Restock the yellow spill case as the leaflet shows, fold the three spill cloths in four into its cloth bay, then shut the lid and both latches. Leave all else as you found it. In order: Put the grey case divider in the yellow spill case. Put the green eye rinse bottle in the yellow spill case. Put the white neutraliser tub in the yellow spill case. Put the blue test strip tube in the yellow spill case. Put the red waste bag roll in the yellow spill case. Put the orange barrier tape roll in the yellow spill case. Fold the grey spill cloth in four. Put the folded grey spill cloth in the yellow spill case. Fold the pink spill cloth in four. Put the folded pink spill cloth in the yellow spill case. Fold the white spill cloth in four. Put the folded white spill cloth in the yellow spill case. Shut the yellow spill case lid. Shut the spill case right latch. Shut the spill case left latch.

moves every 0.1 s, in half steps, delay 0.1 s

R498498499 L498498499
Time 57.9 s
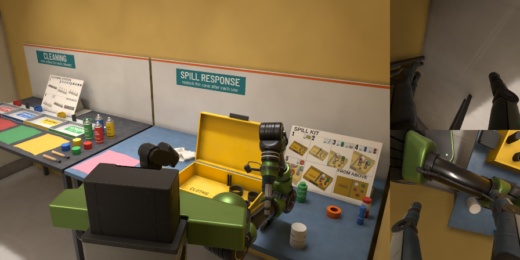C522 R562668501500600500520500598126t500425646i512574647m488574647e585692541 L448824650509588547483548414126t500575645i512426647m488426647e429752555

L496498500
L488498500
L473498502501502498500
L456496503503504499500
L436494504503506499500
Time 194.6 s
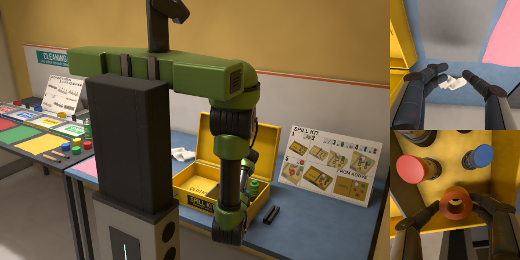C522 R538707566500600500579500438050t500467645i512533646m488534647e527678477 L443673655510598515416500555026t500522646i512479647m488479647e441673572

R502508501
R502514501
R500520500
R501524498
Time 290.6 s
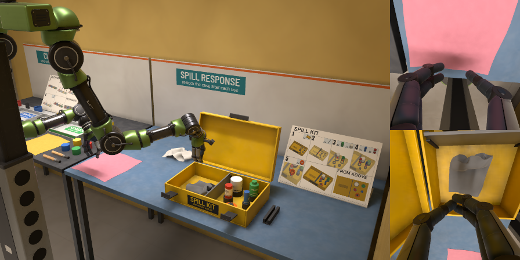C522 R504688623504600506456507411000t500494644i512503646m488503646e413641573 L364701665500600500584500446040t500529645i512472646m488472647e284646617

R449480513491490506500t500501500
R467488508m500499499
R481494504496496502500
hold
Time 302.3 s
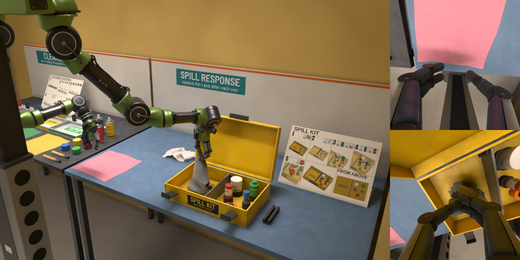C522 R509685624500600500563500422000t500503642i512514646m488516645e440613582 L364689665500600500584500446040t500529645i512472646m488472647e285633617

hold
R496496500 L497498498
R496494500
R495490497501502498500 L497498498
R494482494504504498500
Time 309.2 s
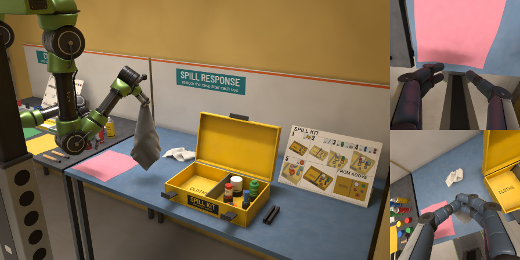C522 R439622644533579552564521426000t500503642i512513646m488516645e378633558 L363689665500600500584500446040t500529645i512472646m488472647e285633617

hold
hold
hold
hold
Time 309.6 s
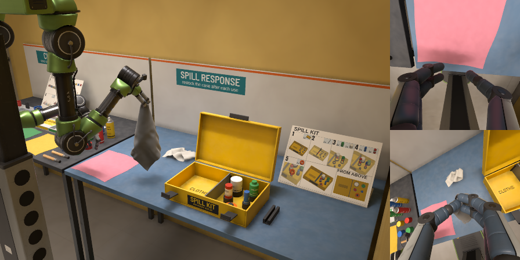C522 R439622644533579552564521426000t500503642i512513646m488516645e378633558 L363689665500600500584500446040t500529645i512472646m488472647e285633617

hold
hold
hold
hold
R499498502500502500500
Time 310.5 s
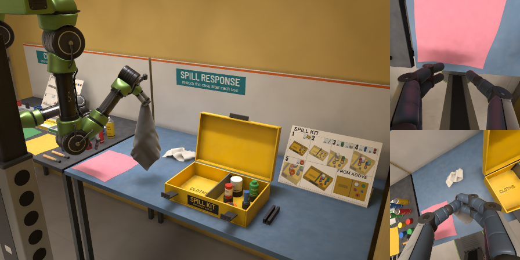C522 R440622646533579551561523424000t500503642i512513646m488516645e380634559 L363689665500600500584500446040t500529645i512472646m488472647e285633617

R518496547503520514500
R521494556503524518500
R523494564504526519500
R526494568505528522500
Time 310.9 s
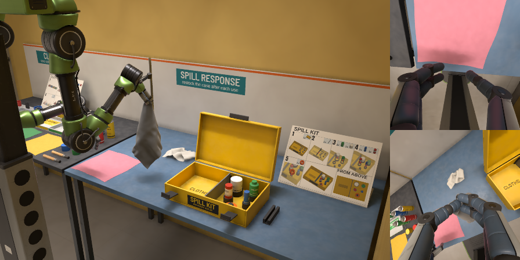C522 R443622654532582548550529418000t500503642i512513646m488516645e386634564 L363689665500600500584500446040t500529645i512472646m488472647e285633617

R527494569505530522500
R527496569505530522500
R527498569503532521500
R527502569503532521500
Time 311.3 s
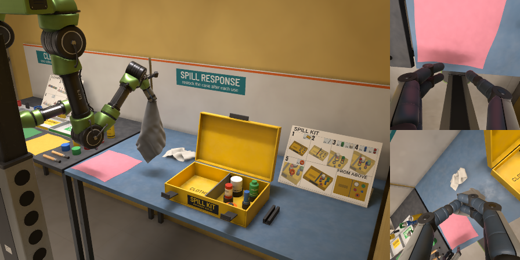C522 R448622665529584545532535412000t500503642i512513646m488516645e392633572 L363689665500600500584500446040t500529645i512472646m488472647e285633617

R525506570503532521500
R526510568502534520500
R524514567501534522500
R524518560499532521500t500514492
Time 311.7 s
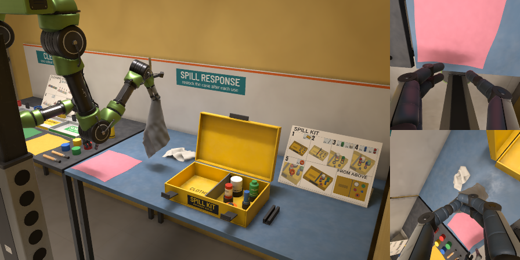C522 R452623676527588540512538408000t500503642i512513646m488516645e397631581 L363689665500600500584500446040t500529645i512472646m488472647e285633617

R520522551500530519500
R515528533498526518500
R510532518498522515500m500488496
R505526508
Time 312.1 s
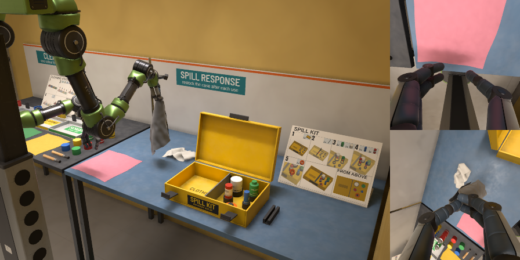C522 R455628683523591535494537407000t500503642i512513646m488516645e400629586 L363689665500600500584500446040t500529645i512472646m488472647e284633617

Ri500485494
hold
hold
hold
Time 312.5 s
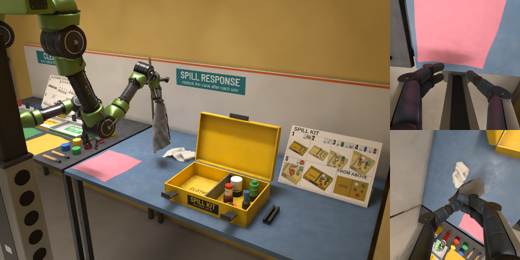C522 R455630683522591534490537408000t500503642i512513646m488516645e400629586 L363689665500600500584500446040t500529645i512472646m488472647e284633617

R496516488498504503500
R495532478497506505500
R491548466496506507500
R490554460494506506500
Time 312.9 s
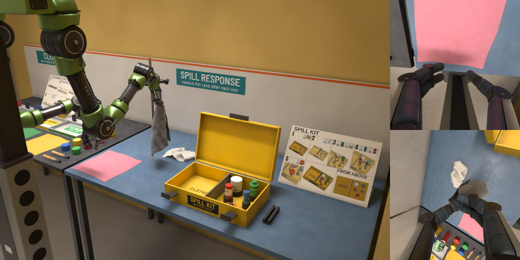C522 R455634681521592532488536407000t500503642i512513646m488516645e398630584 L363689665500600500584500446040t500529645i512472646m488472647e284633617

R487558454493504507500
R488558452493504507500
R486556451493504507500
R484556450492504505500
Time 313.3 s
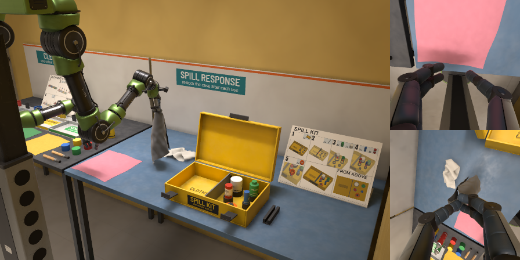C522 R453643674518594529484532406000t500503642i512513646m488516645e394632577 L363689665500600500584500446040t500529645i512472646m488472647e284633617

R484554450492502505500
R484554447492502505500
R485554445492500505500
R485554445492502505500
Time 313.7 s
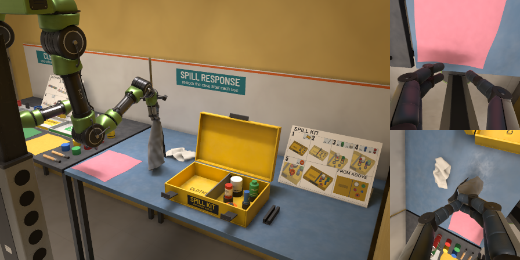C522 R451651666516596525482527405000t500503642i512513646m488516645e390633571 L363689665500600500584500446040t500529645i512472646m488472647e285633617

R484554447492502505500
R484554447492502505500
R484552447494500506500
R484552447494500506500
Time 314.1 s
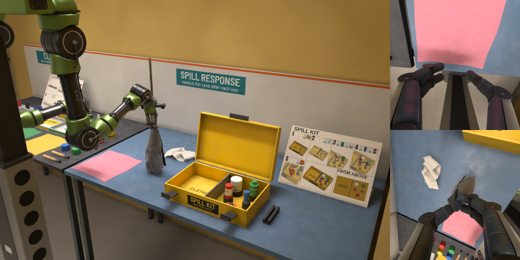C522 R449660658514597521481523405000t500503642i512513646m488516645e385634565 L363689665500600500584500446040t500529645i512472646m488472647e285633617

R484554447492500505500
R485554445492502505500
R485554445492502505500
R485552445
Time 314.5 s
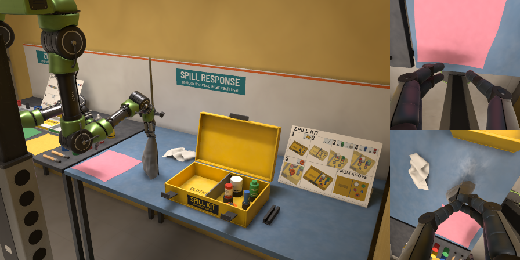C522 R446669650511598517480519404000t500503642i512513646m488516645e381634559 L363689665500600500584500446040t500529645i512472646m488472647e285633617

R484552447493502503500
R484554447492502505500
R484554447492502505500
R484554447492500505500
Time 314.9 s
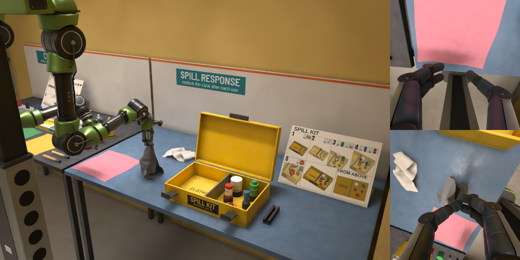C522 R444677642509599514479515404000t500503642i512513646m488516645e376633554 L363689665500600500584500446040t500529645i512472646m488472647e285633617

R485554445492500505500
R484552447492500505500
R484552447494502506500
R484554447494502506500
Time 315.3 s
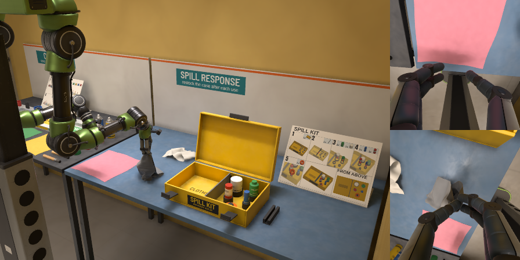C522 R442685633507599510478511403000t500503642i512513646m488516645e372632551 L363689665500600500584500446040t500529645i512472646m488472647e285633617

R484554447493502503500
R484554447493500503500
R484554447493500503500
R485554445493500503500
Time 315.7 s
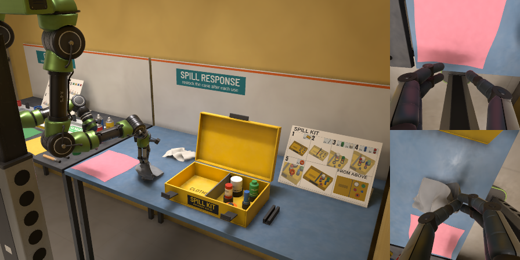C522 R440694625505600507478507403000t500503642i512513646m488516645e368631549 L363689665500600500584500446040t500529645i512472646m488472647e285633617

R485554445492500505500
R484554447
R484552447495500504500
R484552447495500504500t500514491
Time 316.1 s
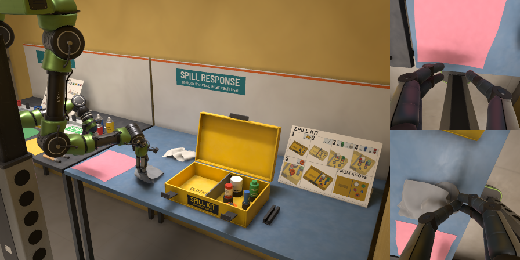C522 R437702617502600503477504403000t500503642i512513646m488516645e364631548 L363689665500600500584500446040t500529645i512472646m488472647e285633617

R485550445493500503500
R484548443492500505500
R482544439492500505500
R482540439492500505500
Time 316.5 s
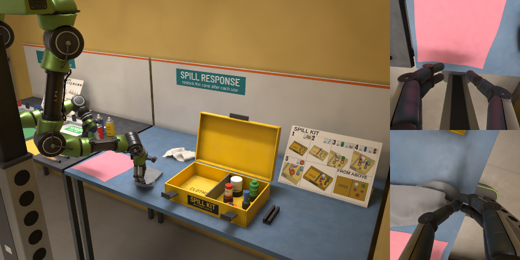C522 R435710609500600500477500403000t500503642i512513646m488516645e361630548 L363689665500600500584500446040t500529645i512472646m488472647e285633617

R482536439
R484532443493500503500
R485526448
R486520458496500502500
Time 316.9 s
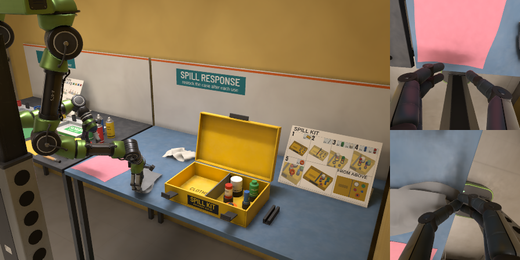C522 R433716600498600497477497403000t500503642i512513646m488516645e357629549 L363689665500600500584500446040t500529645i512472646m488472647e285633617

R491514469
R495508478497500501500
R497504486
hold
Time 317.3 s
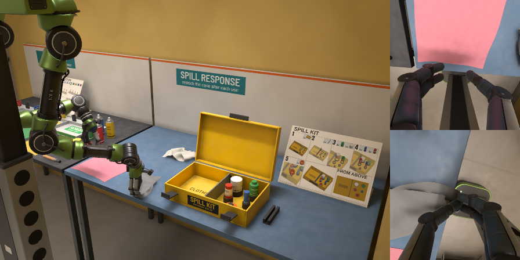C522 R432717596497600496477495403000t500503642i512513646m488516645e355629550 L363689665500600500584500446040t500529645i512472646m488472647e285633617

hold
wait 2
L498502499
R498498499e497508501 L498510499e500510500
Re494518498 L498520499e500520500
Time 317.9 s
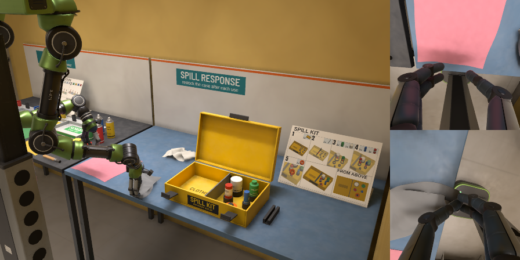C522 R431717595497600495477495403000t500503642i512513646m488516645e355629550 L363689665500600500584500445040t500529645i512472646m488472647e285633617

Re492526497 L498528499e500530500
R498500499e492526497 L498526499e500530500
Re494520498 L498520499e500522500
hold
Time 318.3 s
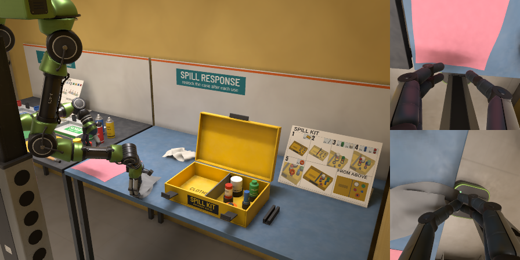C522 R431718595497600495477495403000t500503642i512513646m488516645e354632550 L363693665500600500584500445040t500529645i512472646m488472647e285638617

hold
hold
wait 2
B500499500
hold
